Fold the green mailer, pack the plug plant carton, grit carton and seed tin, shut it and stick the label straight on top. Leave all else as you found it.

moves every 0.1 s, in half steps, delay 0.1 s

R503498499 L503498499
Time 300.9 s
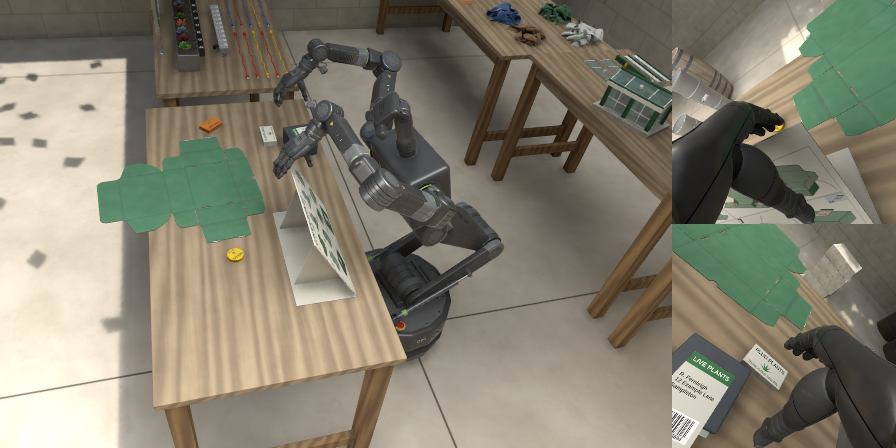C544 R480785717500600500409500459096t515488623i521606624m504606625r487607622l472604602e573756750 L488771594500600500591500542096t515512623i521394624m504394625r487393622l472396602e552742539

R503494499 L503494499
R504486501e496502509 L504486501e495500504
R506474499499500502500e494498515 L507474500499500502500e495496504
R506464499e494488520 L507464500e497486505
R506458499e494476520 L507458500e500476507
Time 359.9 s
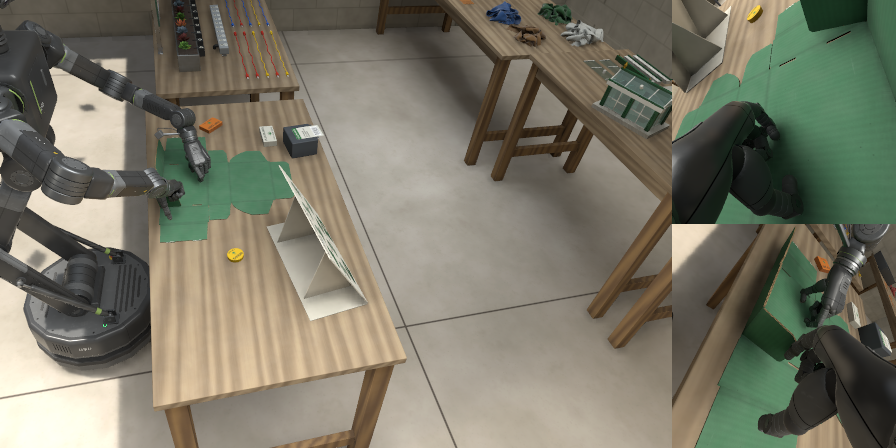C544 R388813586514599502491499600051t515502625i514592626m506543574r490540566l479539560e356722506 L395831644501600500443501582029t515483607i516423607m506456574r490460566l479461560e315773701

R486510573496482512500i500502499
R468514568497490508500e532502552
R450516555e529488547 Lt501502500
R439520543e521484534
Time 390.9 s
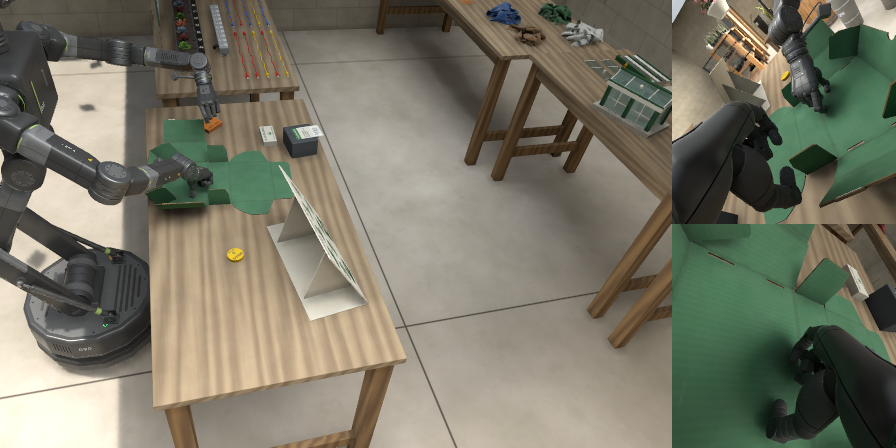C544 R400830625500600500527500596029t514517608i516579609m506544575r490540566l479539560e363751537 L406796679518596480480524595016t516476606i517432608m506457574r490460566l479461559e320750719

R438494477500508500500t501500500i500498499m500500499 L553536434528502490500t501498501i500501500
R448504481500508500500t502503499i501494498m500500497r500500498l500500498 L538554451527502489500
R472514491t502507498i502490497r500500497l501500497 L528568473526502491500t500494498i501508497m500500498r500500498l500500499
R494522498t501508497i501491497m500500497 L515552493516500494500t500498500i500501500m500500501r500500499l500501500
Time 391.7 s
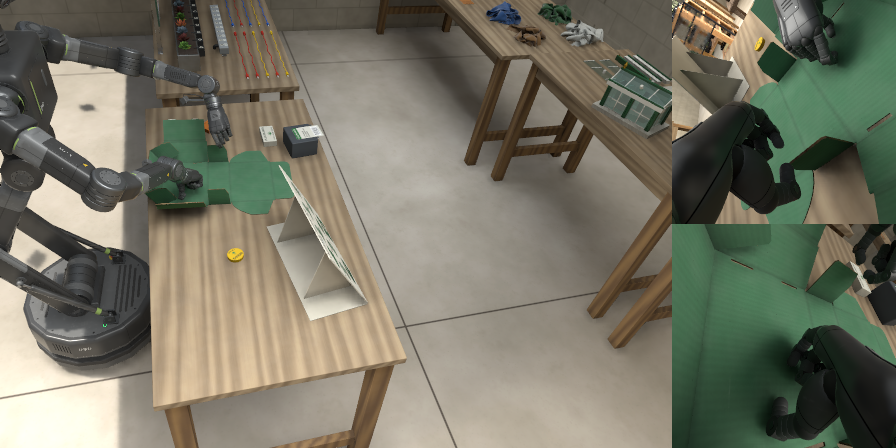C544 R392831622501600499532500595026t515518606i517574606m506544574r490540565l478539559e360752532 L416809670525597501482504598011t517472606i517434607m506457574r490460566l478461560e329751708

Rt502495501 Lt500501500
Ri499505502
Rt503495501i499505502
Ri499505502
Rt503496501 L499500502
Rt503496501
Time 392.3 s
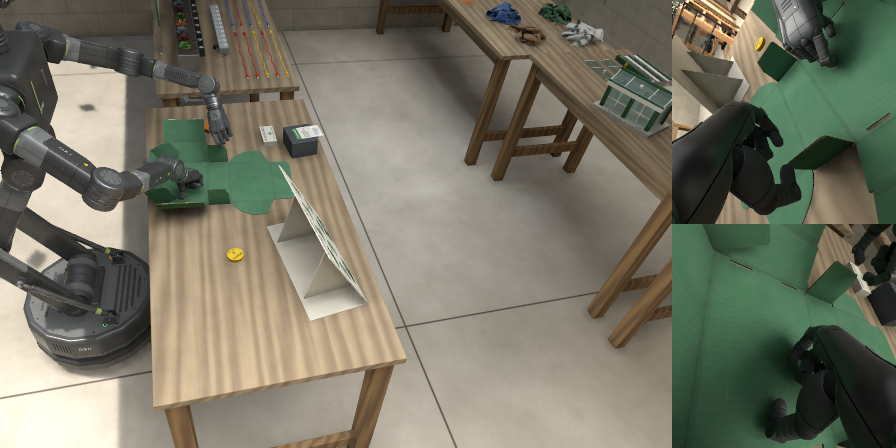C544 R392831622501600499531500595029t515517606i516577607m506544574r490540566l479539559e361752532 L416809670524597501482504598013t517473606i517433608m506457574r490460566l478461560e329751708

Ri499504502
hold
Rt503496501
hold
L504514501t500497500i500502500
Rt504496501i499504503 L511540502496500499500t501496499i501504499m500500499r500500499l501500499
L511548502t500498500i500502500m500500501r500499500
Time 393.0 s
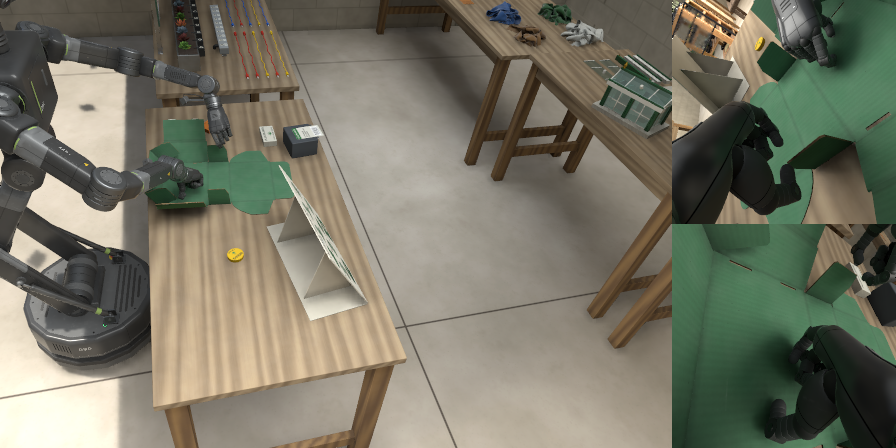C544 R392831622501600500531500595030t515516607i516578607m506544574r490540566l479539559e361752532 L417811670525597500482504598011t517472606i517434608m506457574r490460566l478461560e330753706

L506530502t500497500i500505500r500499500
L504506501498500499500i500504501m500500501r500500501
Rt504497501 Li501505500
Lt500497500i501505500
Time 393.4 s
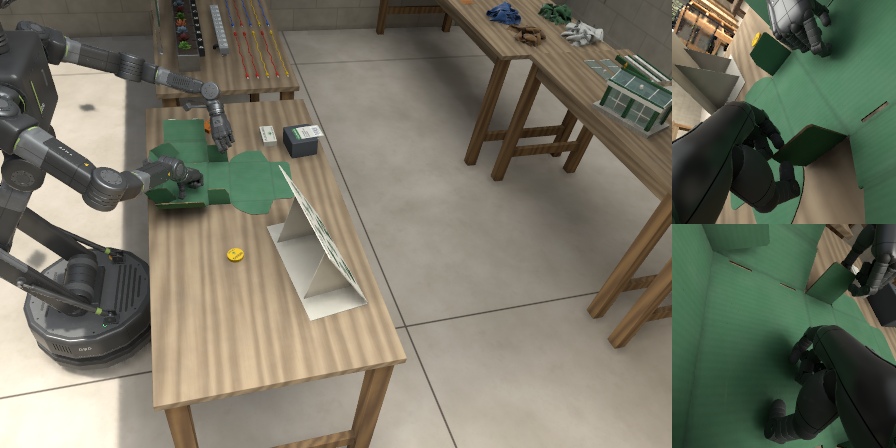C544 R392830622501600500531500595030t516516607i516577607m506544574r490540566l479539559e361752532 L418817670525597498482507598005t517468606i518439608m506457575r490460566l479461559e331754703

Li501505500
Lt500497500i500505500
Lt500497500i500505500
Ri499505502 Lt500497500i500505500
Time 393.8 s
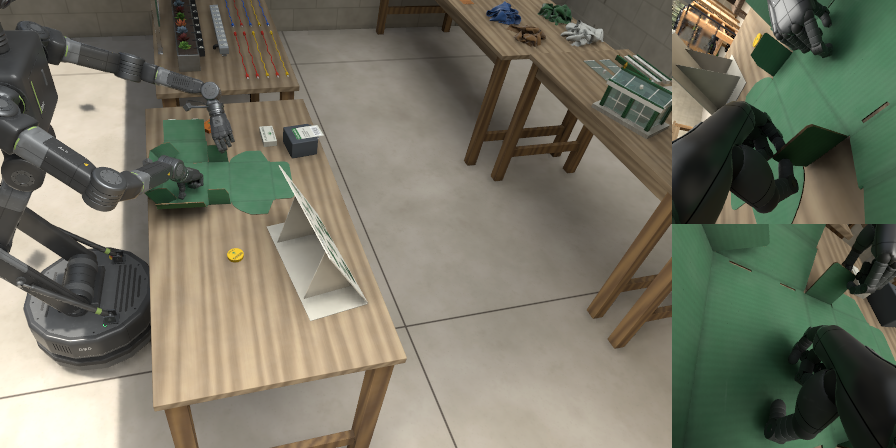C544 R392830622501600500531500595030t516516607i516577608m506544574r490540566l479539559e361752532 L418817670525597498482507598000t517465606i519444608m506457575r490460567l479461559e331754703

Rt504498501 Lt500497500
Lt500497500
Lt501497498i501504497m500500499r500500499
Lt501490493i502511492m500500497r500500497l500500498
Lt502484489i504516487
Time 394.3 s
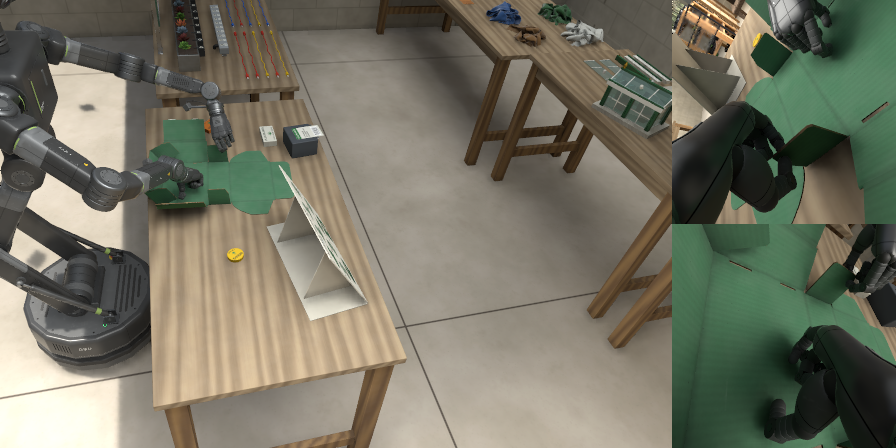C544 R392830622501600500531500595030t516516607i516578607m506544574r490540566l479539559e361752532 L418817670525597498482507598000t518463606i519448608m506457574r490460566l479461559e331754703

Lt502484489i503517487m500500497r500500497l500500497
Lt502483489i503518487m500500497r500500497
Lm500500497r500500497l501499498
Lm500500497r500500497l501499498
